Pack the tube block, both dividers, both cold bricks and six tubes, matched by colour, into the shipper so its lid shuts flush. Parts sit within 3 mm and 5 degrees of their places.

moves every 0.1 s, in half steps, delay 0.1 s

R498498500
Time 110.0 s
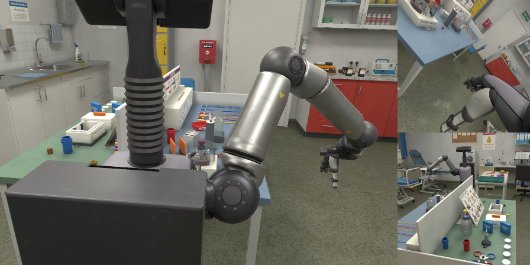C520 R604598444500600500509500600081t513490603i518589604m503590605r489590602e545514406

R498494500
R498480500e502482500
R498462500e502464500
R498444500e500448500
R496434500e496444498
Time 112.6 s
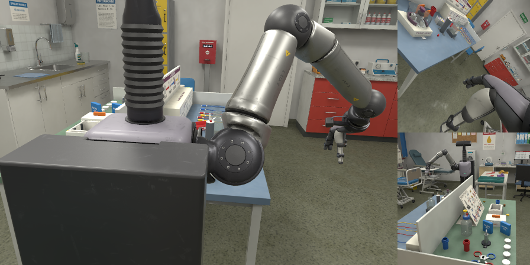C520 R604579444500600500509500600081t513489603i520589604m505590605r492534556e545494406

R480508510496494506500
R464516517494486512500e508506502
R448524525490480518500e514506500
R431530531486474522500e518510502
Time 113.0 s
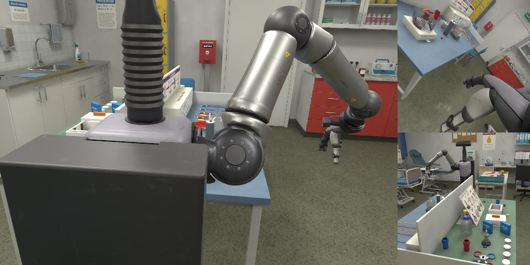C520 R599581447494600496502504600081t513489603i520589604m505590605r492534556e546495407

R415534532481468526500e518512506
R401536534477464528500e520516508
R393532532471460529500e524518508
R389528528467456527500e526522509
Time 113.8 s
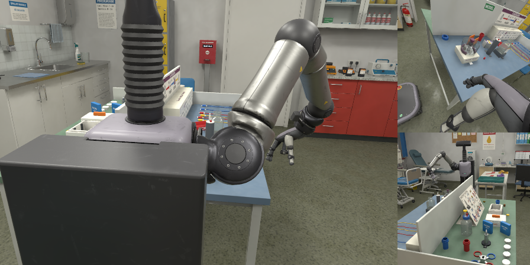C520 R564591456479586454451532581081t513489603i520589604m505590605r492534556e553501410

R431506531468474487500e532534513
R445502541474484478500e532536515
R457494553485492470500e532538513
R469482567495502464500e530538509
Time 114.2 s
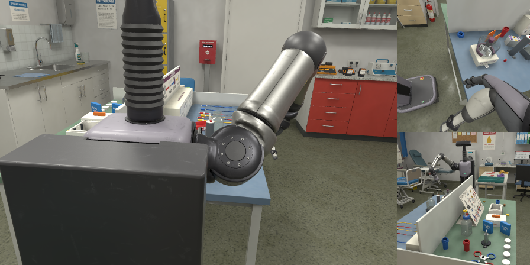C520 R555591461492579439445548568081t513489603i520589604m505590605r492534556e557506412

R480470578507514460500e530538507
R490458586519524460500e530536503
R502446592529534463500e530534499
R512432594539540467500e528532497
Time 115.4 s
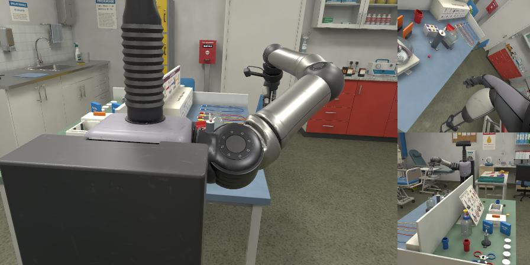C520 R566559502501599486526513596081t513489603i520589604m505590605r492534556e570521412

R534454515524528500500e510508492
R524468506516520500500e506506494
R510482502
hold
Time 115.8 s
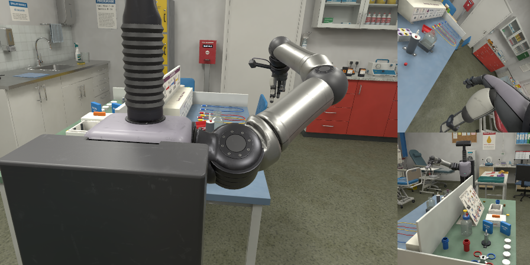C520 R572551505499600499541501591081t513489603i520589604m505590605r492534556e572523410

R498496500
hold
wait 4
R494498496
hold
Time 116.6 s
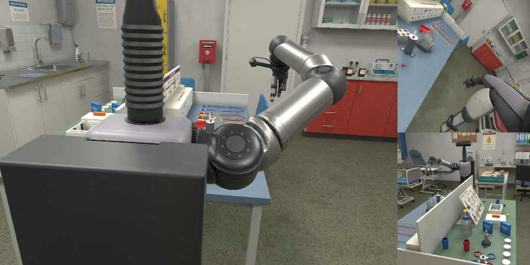C520 R572551505500600500541501591081t513489603i520589604m505590605r492534556e572523410

hold
hold
hold
E490507
E467522
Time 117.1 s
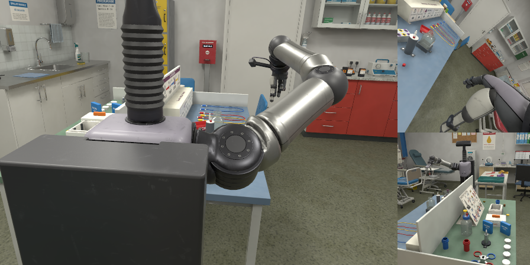C520 R572551505500600500541501591081t513489603i520589604m505590605r492534556e572523410

E443538
E432546
E444538
hold
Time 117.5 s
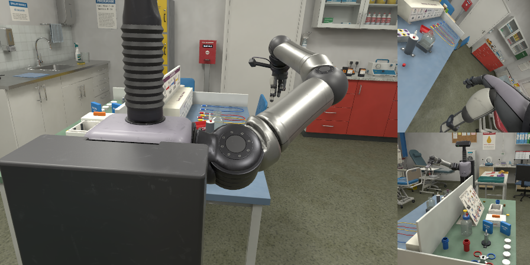C520 R572551505500600500541501591081t513489603i520589604m505590605r492534556e572523410

hold
hold
hold
hold
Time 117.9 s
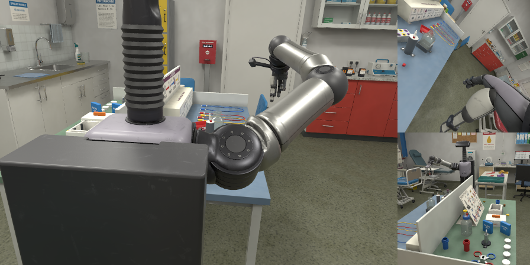C520 R572551505500600500541501591081t513489603i520589604m505590605r492534556e572523410

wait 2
B501496503
B503486512
R500498500 B507473524
B510461535
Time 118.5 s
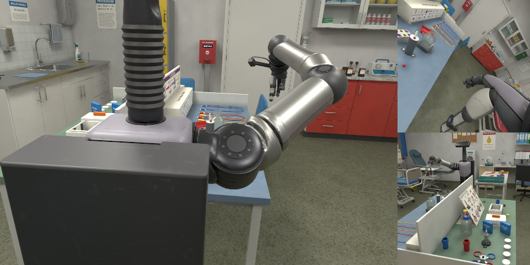C520 R571550507500600500539500592081t513489603i520589604m505590605r492534556e576523414

B513451543
R505502503 B515444549
B517440552
B517440553
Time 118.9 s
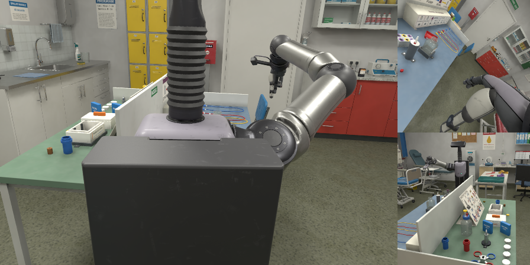C520 R574550523500600500527501596081t513489603i520589604m505590605r492534556e590523433

B516443551
B514450545
B511459537
B508470526
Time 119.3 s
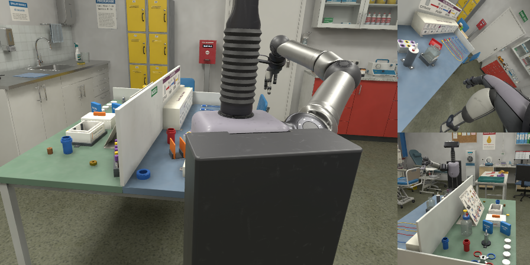C520 R574551541500600499513501599081t513489603i520589604m505590605r492534556e602523452

B504483515
B501492508
B500488512
R498496494502500500500 B501474524
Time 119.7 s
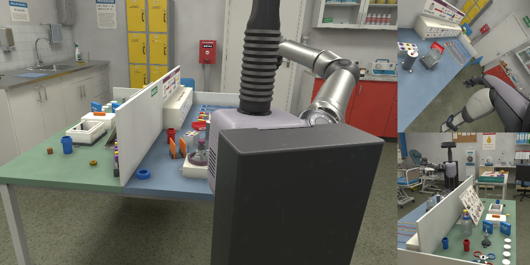C520 R572551546500600499508501600081t513489603i520589604m505590605r492534556e604523458

R508502503 B502459537
B503448547
B504441553
B505440555
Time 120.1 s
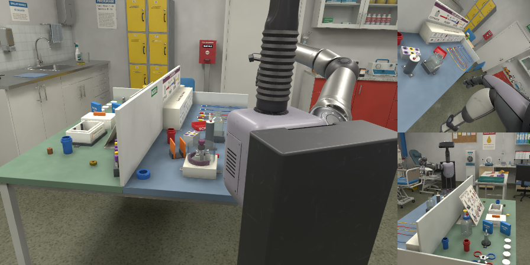C520 R570550554500600500498500600081t513489603i520589604m505590605r492534556e611523468

B504444552
B503452545
B502462535
B502476522
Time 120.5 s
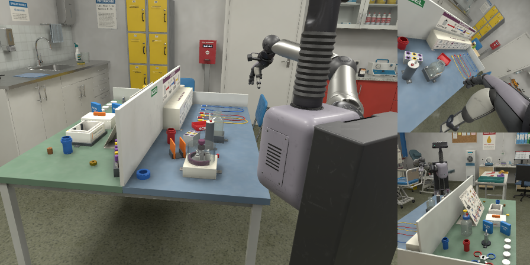C520 R566551567499600500483500599081t513489603i520589604m505590605r492534556e618523488

B501490510
B500492509
B498482518
B497467532
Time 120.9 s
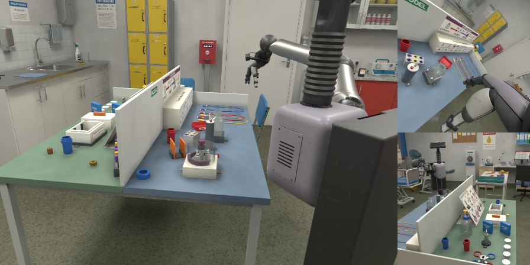C520 R561550569500600500477500597081t513489603i520589604m505590605r492534556e620523496

B497454544
B497445552
B497439558
B498437561
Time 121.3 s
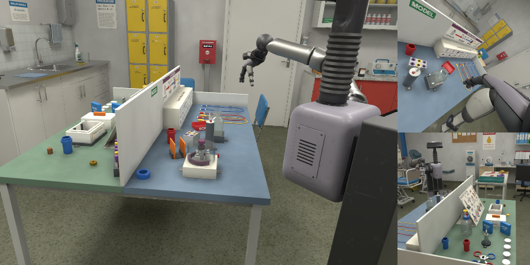C520 R558550576500600500467500594081t513489603i520589604m505590605r492534556e623523508

B498438561
B498442558
B498448551
B498457542
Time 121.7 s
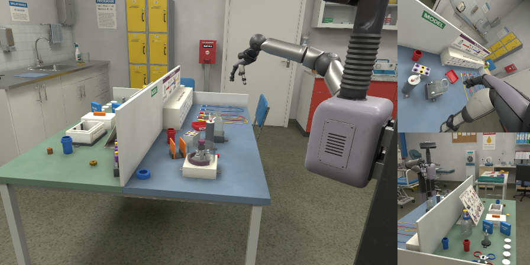C520 R549551584500600500450500587081t513489603i520589604m505590605r492534556e625523529

B498469531
B499482518
B500492508
B500491509
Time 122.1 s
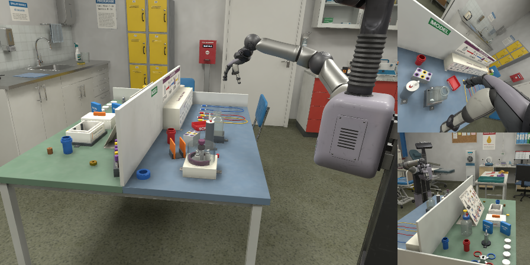C520 R543551588500600500442500581081t513489603i520589604m505590605r492534556e624523541

B501481520
B502467534
B503455546
B504446554
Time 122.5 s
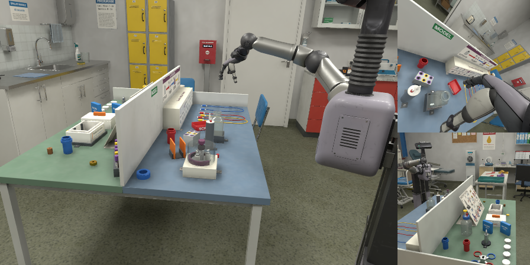C520 R536550589500600500436500577081t513489603i520589604m505590605r492534556e621523552

B506440561
B506437565
B506436567
B506437566
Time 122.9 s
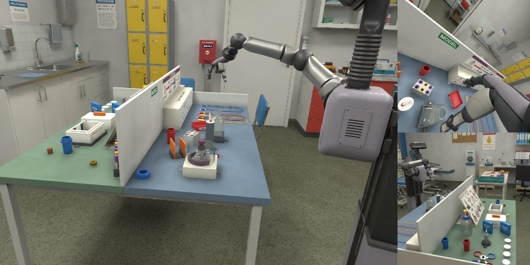C520 R521551595500600500423500564081t513489603i520589604m505590605r492534556e611523573

B506440562
B505446556
B504454548
B503465537
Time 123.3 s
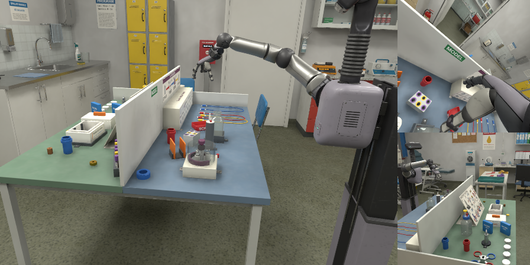C520 R505551598500600499413500549081t513489603i520589604m505590605r492534556e598523591

B502476525
B501489512
hold
hold
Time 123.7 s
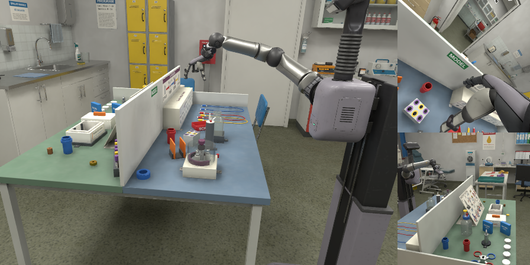C520 R499551597500600499410500543081t513489603i520589604m505590605r492534556e594523595

hold
hold
hold
hold
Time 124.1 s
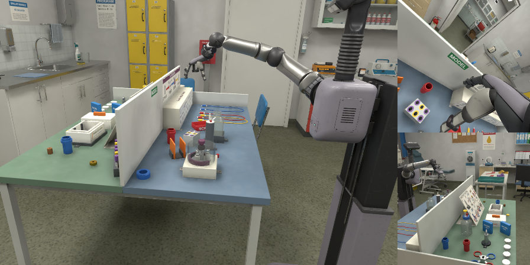C520 R499550596500600500410500543081t513489603i520589604m505590605r492534556e594523595

hold
R501520496500500500500t500502501i500498501m500498500
R499548498t500504501i500496501r500500499
R497580499497500499500t500511503i500493502m500495501r500500498
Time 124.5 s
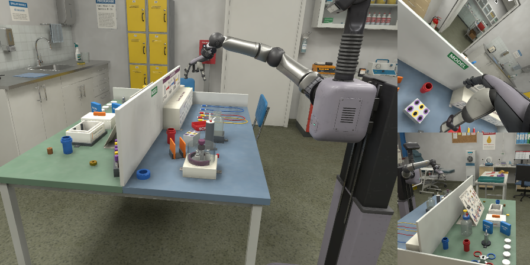C520 R499552597500600500410500543081t513490604i520588605m505589605r492534556e594524595

R497602499495500497500t500501500i500499500m500499500r500500499
R497618497495500497500i500502500r500500501
R497628497493500498500r500500501e497546516
R496634495492500496500e491550511
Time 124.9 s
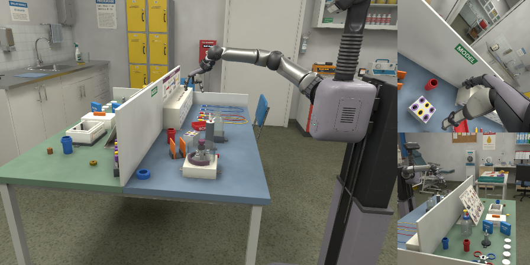C520 R499571597501600497410502543081t513493604i520586605m505587605r492534555e594530598

R497636497492500496500t500499500
R497634497492500496500
R497632497
R497622497495500497500
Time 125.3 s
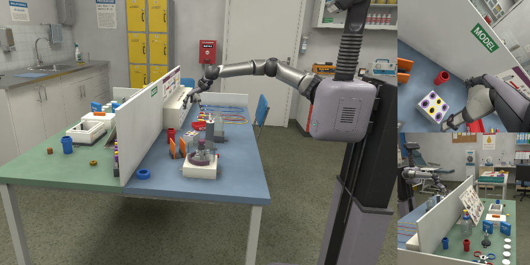C520 R498594596504600492410507543081t513492604i520587605m505587605r492534555e591538598

R497608497
R497584497e483536493
R499562498498500501500
R501536497
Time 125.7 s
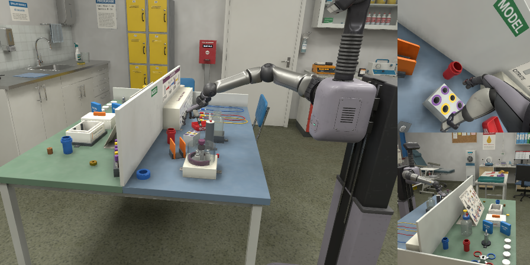C520 R497613596505599491410509543081t513492604i520587605m505587605r492534555e588544597

hold
hold
hold
R501510496500498500500t500504500i500496500m500496500
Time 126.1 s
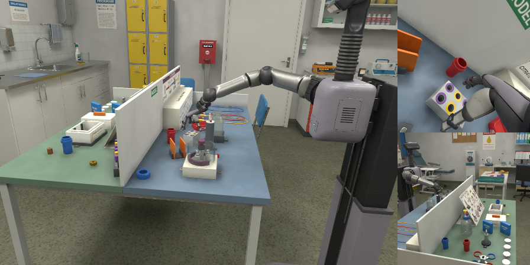C520 R497616596505599490410509543081t513492604i520587605m505587605r492534555e587545597

R501524496t500505500i500495500m500495500
R501538496t500506500i500495500m500495500
R501542497t500505500i500495500m500495500
R501538497t500506500i500495500m500495500
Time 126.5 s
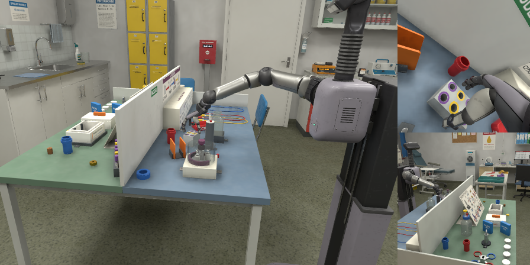C520 R497620596505599490410509542073t513497604i520582605m505583605r492534555e586546596

R501530497t500506500i500495500m500495500
R501518497t500506500i500495500m500495500
Rt500506500i500495500m500495500
Rt500506500i500495500m500495500
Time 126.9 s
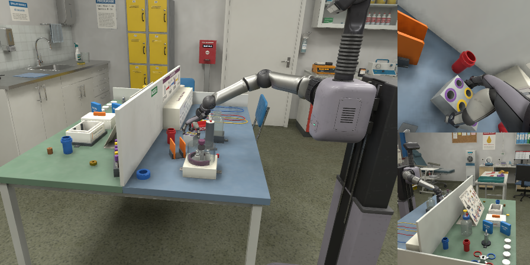C520 R497626596505599490410509542061t513503604i520576605m505577605r492534555e585549595

Rt500505500i500495500m500495500
Rt499500500i501500500m500495500
Rt500505500i500498500m500498500
R501498497t501517499i500492500m500494499r500500498
Rt502529495i499487499m500489498
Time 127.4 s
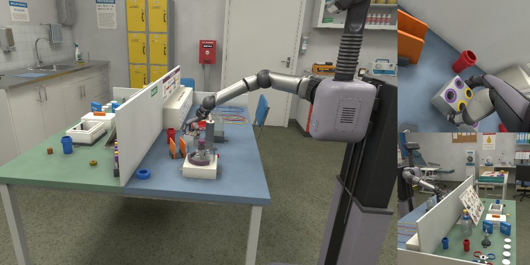C520 R497626596505599490410509542054t513506604i520572605m505572605r492534555e585549595

Rt502531494i499485499m500486497r500500497
Ri499484499m500485497
Rr500500498
Ri499484498r500500498
Rm499485497r500500498
R501496497
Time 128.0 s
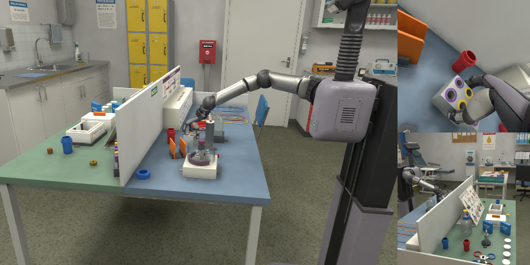C520 R497626596505599490410509542051t513509605i520571605m506572605r492534551e585549595

R501482496t502530493r500500498
R500462494
R500440485500498500500
R499424475t503530493r500501498e515472508
R495410464503496501500e512466505
